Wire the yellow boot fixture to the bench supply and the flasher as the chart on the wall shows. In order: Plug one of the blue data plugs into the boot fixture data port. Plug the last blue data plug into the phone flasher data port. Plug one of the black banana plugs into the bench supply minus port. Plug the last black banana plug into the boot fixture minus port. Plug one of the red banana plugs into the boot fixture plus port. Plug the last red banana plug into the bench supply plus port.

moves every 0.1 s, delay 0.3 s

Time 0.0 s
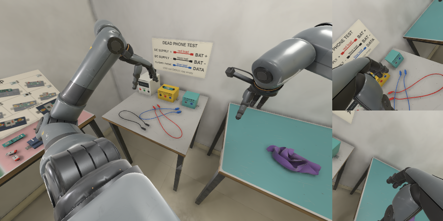C541 R575567336499600500571500570096t517487622i529606624m506607625r482607621e602528241 L476559374500600500428500431096t517513622i529394623m506393625r482393621e407572316 E546541

hold
R500498500 L500498500
R500493500e500493500 L500493500e500493500
R500486500e500486500 L500486500e500486500
R500480499e500481500 L500480499e500481500
R500476499e500478500 L500475499e501477502
R500474499e500476500 L500474499e501476502
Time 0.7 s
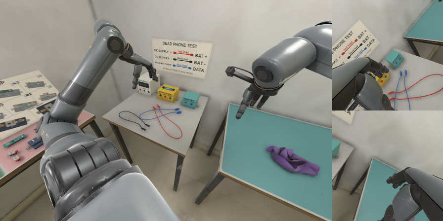C541 R575566336499600500571500570096t517487622i529606624m506607625r482607621e602528240 L476559374500600500428500431096t517513622i529394623m506393625r482393621e407572316 E546541

R500476500e500477500 L500476500e500477501
R500479500e500479500 L500479500e500479500
R500480500e500479500 L500480500e499479499
R500479500e500479500 L500480500e500479500
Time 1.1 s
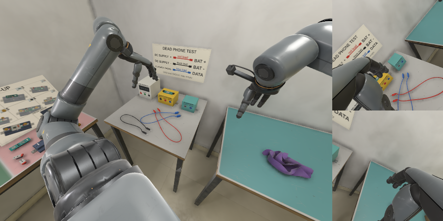C541 R575565336499600500571500570096t517487622i529606624m506607625r482607621e602529241 L476557374500600500428500431096t517513622i529394623m506393625r482393621e408572317 E546541

R500479500e500479500 L500479499e500480500
R500480499e500480500 L500480499e500480500
R500481499e500481500 L500481500e500481500
R500481500e500481500 L500481500e500480500
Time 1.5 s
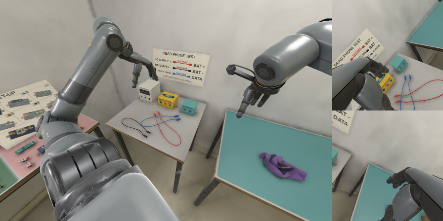C541 R575565336499600500571500570096t517487622i529606624m506607625r482607621e602527241 L476557374500600500428500431096t517513622i529394623m506393625r482393621e408571317 E546541

R500481500e500481500 L500481500e500481500
R500484500e501483500 L500484500e500483498
R500491500e501487500 L500491500e499488497
hold
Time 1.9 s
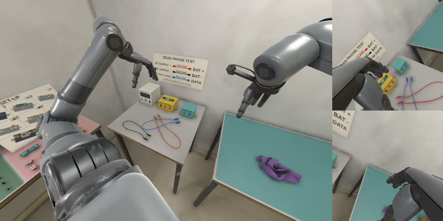C541 R575565336499600500571500570096t517487622i529606624m506607625r482607621e602528241 L476557374500600500428500431096t517513622i529394623m506393625r482393621e408572317 E546541

hold
hold
hold
hold
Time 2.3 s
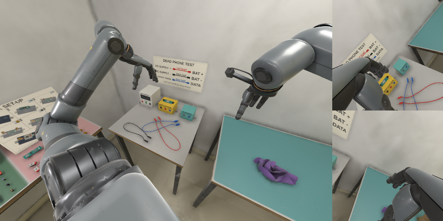C541 R575567336499600500571500570096t517487622i529606624m506607625r482607621e602528241 L476559374500600500428500431096t517513622i529394623m506393625r482393621e407572316 E546541

B500500501
B500500505
B500500511
B500500518
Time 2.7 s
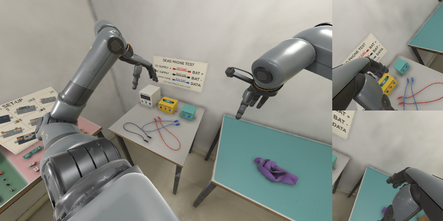C541 R575567336499600500571500570096t517487622i529606624m506607625r482607621e602528241 L476559374500600500428500431096t517513622i529394623m506393625r482393621e407572316 E546541

B500500525
L498499500 B500500531
B500500536
R499499500 B500500540
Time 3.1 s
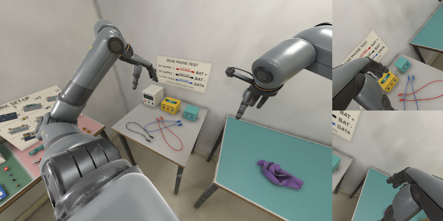C541 R575567336499600500571500570096t517487622i529606624m506607625r482607621e602528240 L476559374499600500428500431096t517513622i529394623m506393625r482393621e408572317 E546541

B500500546
R499500500 B500500552
L499500499 B500500556
B500500561
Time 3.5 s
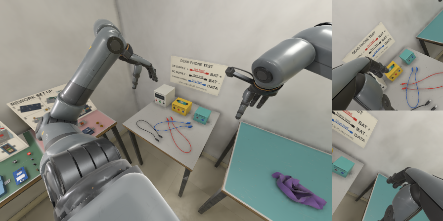C541 R575567336499600500571500570096t517487622i529606624m506607625r482607621e602528239 L476559374500600500428500431096t517513622i529394623m506393625r482393621e409572317 E546541

L499500500 B500500566
L499500500 B500500570
R499499500 B500500573
B500500575
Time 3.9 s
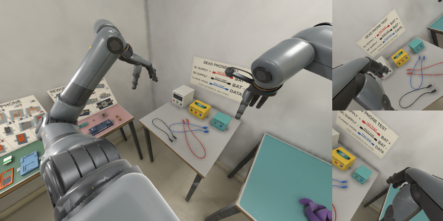C541 R575567336499600500571500570096t517487622i529606624m506607625r482607621e602528238 L475559374500600500428500431096t517513622i529394623m506393625r482393621e410572318 E546541

B500500578
L499499499 B500500580
B500500582
B500500583
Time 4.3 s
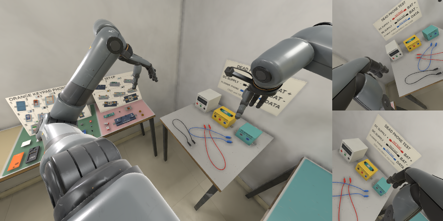C541 R575567336499600500571500570096t517487622i529606623m506607625r482607621e602528241 L475559374500600500428500431096t517513622i529394623m506393625r482393621e407572316 E546541

B500500585
B500500585
B500500585
B500500583
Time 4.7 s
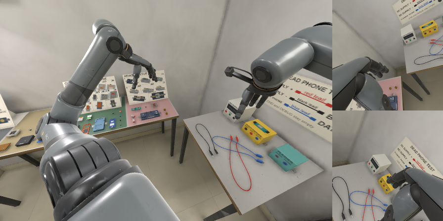C541 R575567336499600500571500570096t517487622i529606624m506607625r482607621e602528241 L475559374500600500428500431096t517513622i529394623m506393625r482393621e407572316 E546541

B500500583
B500500581
B500500579
B500500576
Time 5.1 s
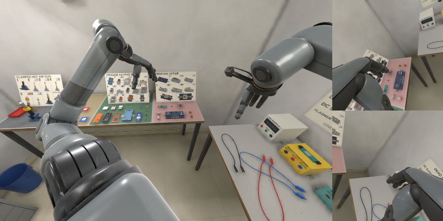C541 R575567336499600500571500570096t517487622i529606623m506607625r482607621e602528237 L475559374500600500428500431096t517513622i529394623m506393625r482393621e410572318 E546541

B500500573
B500500569
R501500499 L501500499 B500500566
B500500562
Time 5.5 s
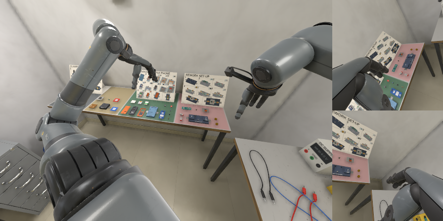C541 R575567336499600500571500570096t517487622i529606624m506607625r482607621e602528241 L475559374500600500428500431096t517513622i529394623m506393625r482393621e407572316 E546541

B500500557
B500500551
B500500546
B500500541
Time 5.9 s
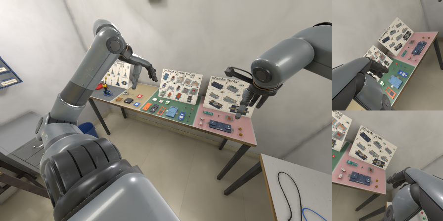C541 R575567336499600500571500570096t517487622i529606623m506607625r482607621e602528241 L475559374500600500428500431096t517513622i529394623m506393625r482393621e407572316 E546541

R501500499 L501499500 B500500536
L502499500 B500500530
R501500499 B500500525
B500500518
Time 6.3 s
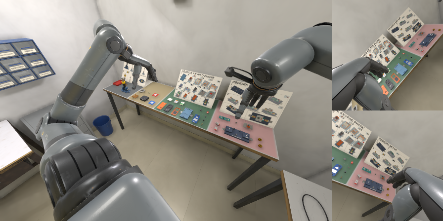C541 R575567336499600500571500570096t517487622i529606624m506607625r482607621e602528239 L475559374500600500428500431096t517513622i529394623m506393625r482393621e409572317 E546541

R502499499 L501500499 B500500512
B500500505
R501500499
hold
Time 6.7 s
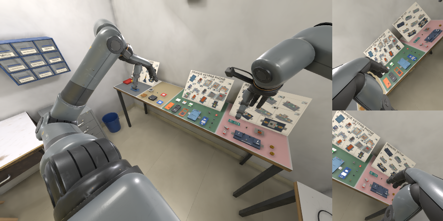C541 R575567336499600500571500570096t517487622i529606624m506607625r482607621e602528240 L476559374500600500428500431096t517513622i529394623m506393625r482393621e408572316 E546541

hold
hold
hold
hold
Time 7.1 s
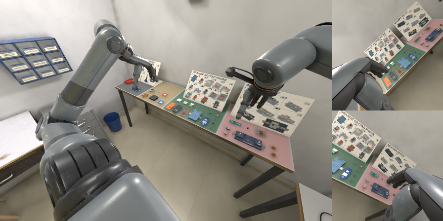C541 R575567336499600500571500570096t517487622i529606624m506607625r482607621e602528241 L476559374500600500428500431096t517513622i529394623m506393625r482393621e407572316 E546541

B503500500
B512500500
B523500501
B532500501
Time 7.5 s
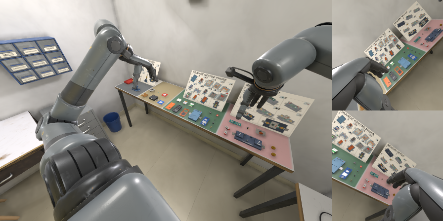C541 R575567336499600500571500570096t517487622i529606624m506607625r482607621e602528240 L476559374500600500428500431096t517513622i529394623m506393625r482393621e407572316 E546541

B541500501
B550500500
B556500500
B560500500
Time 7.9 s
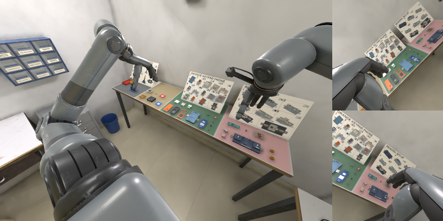C541 R575567336500600500571500570096t517487622i529606624m506607625r482607621e602528241 L476559374500600500428500431096t517513622i529394623m506393625r482393621e408572316 E546541

B562500501
B565500501
B565500500
B562500500
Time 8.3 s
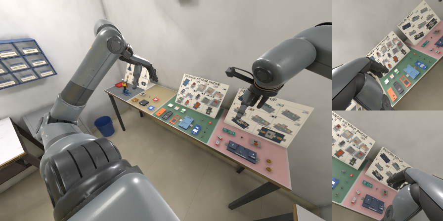C541 R575567336499600500571500570096t517487622i529606624m506607625r482607621e602528241 L476559374500600500428500431096t517513622i529394623m506393625r482393621e407572316 E546541

B557500500
B551500500
B544500500
B536500500
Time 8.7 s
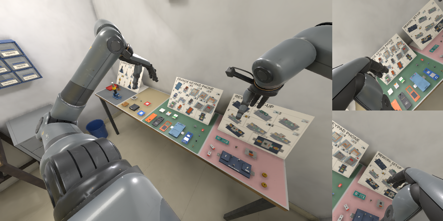C541 R575567336499600500571501570096t517487622i529606623m506607625r482607621e601528240 L476559374499600500428499431096t517513622i529394623m506393625r482393621e407572315 E546541

B526500500
B515500500
B506500500
B501500497
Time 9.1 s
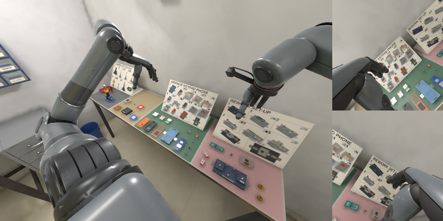C541 R575567336499600500571501570096t517487622i529606623m506607625r482607621e601528240 L476559374499600500428499431096t517513622i529394623m506393625r482393621e407572315 E546541

B499500491
B499500484
B500500478
B500500472
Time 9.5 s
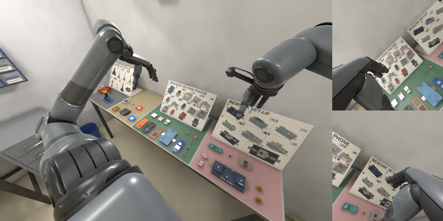C541 R575567336499600500571500570096t517487622i529606623m506607625r482607621e602528241 L476559374500600500428500431096t517513622i529394623m506393625r482393621e407572316 E546541

L502500500 B500500467
R501499498 L501499499 B500500462
B500500458
B500500453
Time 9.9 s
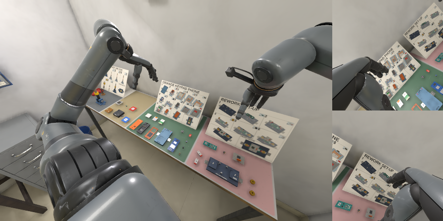C541 R575567336499600500571500570096t517487622i529606623m506607625r482607621e602528240 L476559374500600500428500431096t517513622i529394623m506393625r482393621e407572316 E546541

L501500500 B500500448
R501501500 B500500442
B500500438
B500500434
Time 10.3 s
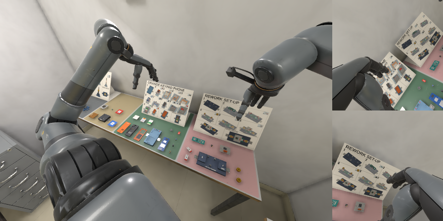C541 R576567336499600500571500570096t517487622i529606623m506607625r482607621e602528243 L476559374500600500428500431096t517513622i529394623m506393625r482393621e406572314 E546541

B500500431
L501500499 B500500428
B500500425
R501500499 B500500423
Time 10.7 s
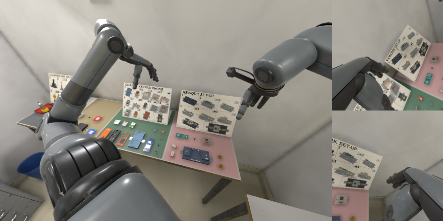C541 R576567336499600500571500570096t517487622i529606623m506607625r482607621e602528240 L476559374500600500428500431096t517513622i529394623m506393625r482393621e407572316 E546541

B500500419
B500500418
B500500417
B500500416
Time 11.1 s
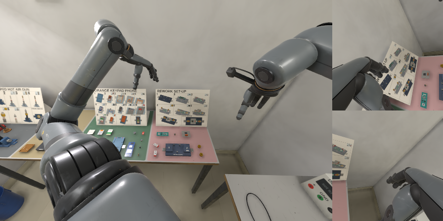C541 R576567336499600500571500570096t517487622i529606623m506607625r482607621e602528240 L476559374500600500428500431096t517513622i529394623m506393625r482393621e407572316 E546541

B500500415
B500500414
B500500415
B500500415
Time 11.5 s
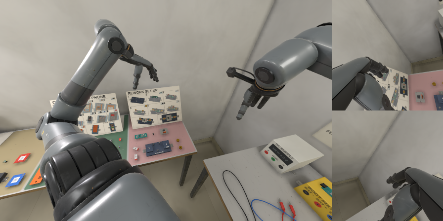C541 R576567336499600500571500570096t517487622i529606623m506607625r482607621e602528240 L476559374500600500428500431096t517513622i529394623m506393625r482393621e407572316 E546541

B500500416
B500500419
B500500421
B500500422
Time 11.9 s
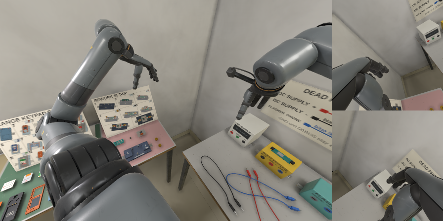C541 R576567336499600500571500570096t517487622i529606623m506607625r482607621e602528240 L476559374500600500428499431096t517513622i529394623m506393625r482393621e407572316 E546541

B500500425
B500500429
B500500433
B500500436
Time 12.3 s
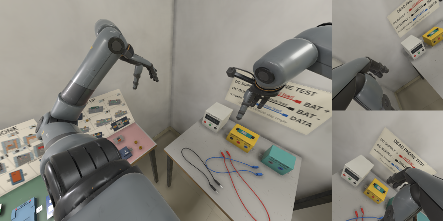C541 R576567336499600500571500570096t517487622i529606623m506607625r482607621e602528243 L476559374500600500428500431096t517513622i529394623m506393625r482393621e405572314 E546541

R499499500 B500500439
B500500444
B500500449
R499500500 L499499500 B500500454
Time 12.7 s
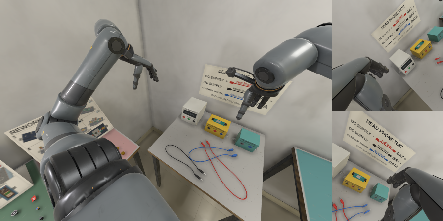C541 R576567336499600500571500570096t517487622i529606623m506607625r482607621e602528243 L476559374500600500428500431096t517513622i529394623m506393625r482393621e405572314 E546541

B500500459
B500500464
L499500499 B500500470
B500500476
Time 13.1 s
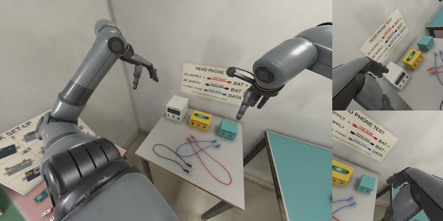C541 R575567336499600500571500570096t517487622i529606623m506607625r482607621e602528240 L476559374499600500428500431096t517513622i529394623m506393625r482393621e407571316 E546541

L499500500 B500500481
R499500500 B500500487
R499500501 L498500500 B500500493
hold
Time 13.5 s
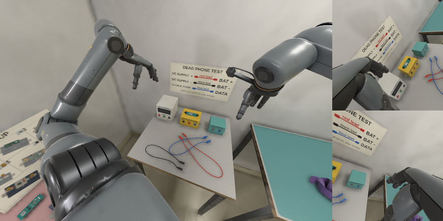C541 R575567336499600500571500570096t517487622i529606623m506607625r482607621e602528241 L476559374499600500428500431096t517513622i529394623m506393625r482393621e407572316 E546541

hold
hold
hold
hold
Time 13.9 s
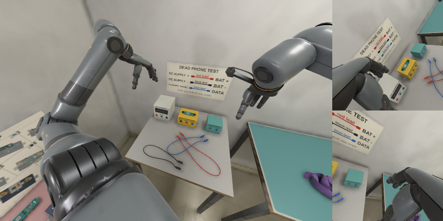C541 R575567336499600500571500570096t517487622i529606623m506607625r482607621e602528240 L476559374500600500428500431096t517513622i529394623m506393625r482393621e407572316 E546541

hold
Lr500505501
Lr502527499
Lr505559478
Lr504559453
Lr502535449
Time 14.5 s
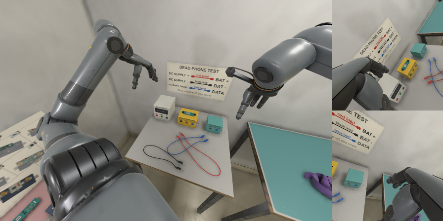C541 R575567336499600500571500570096t517487622i529606623m506607625r482607621e602528240 L476559374500600500428500431096t517513622i529394623m506393625r482396622e407572316 E546541

hold
Lr500500489
Lr500500497
L504504499500499500500t500496501i500504501m500504500
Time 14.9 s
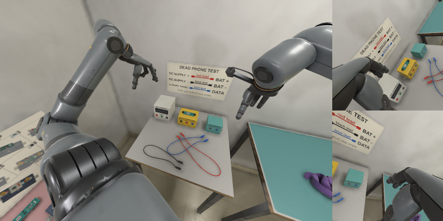C541 R575567336499600500571500570096t517487622i529606623m506607625r482607621e602528240 L476559374500600500428500431096t517513622i529394623m506393625r487460579e407572316 E546541

L514514499500495499500t500490502i499509501m500510500
L524524498499491498500t500489501i499511501m500512500r500500499
L531532497499488497500t500488501i499512500m500512500
L535537496499486497500t500488500i499512500m500512500
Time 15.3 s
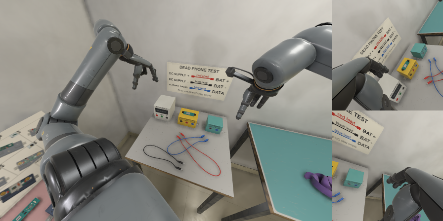C541 R575567336499600500571500570096t517487622i529606623m506607625r482607621e602528240 L477560374500600500429500430096t517511623i529397624m506395625r487460567e407572315 E546541

L538539496499485496500t500488500i499511500m500512500
L539540496500485496500t500489500i499512500m500512500
L538540496500485496500t500489500i499512500m500512500
L539540496500485496500t500490500i499512500m500512500
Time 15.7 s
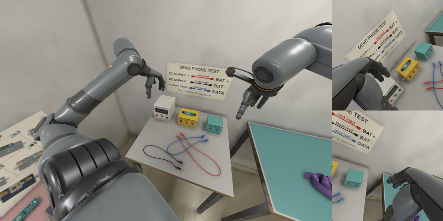C541 R575567336499600500571500570096t517487622i529606623m506607625r482607621e602528240 L491575372504600498444501417067t517495624i527413625m506411625r487460567e407572315 E546541

L541541496500485496500t500491500i499512500m500512500e512472523
L538538496501486496500t500491500i499506500m500505500e519467527
L532532496501488496500t500492500i500505500m500505500e522465526
Re500499500 L525526498501489497500t500494499i500505499m500504499e523480523
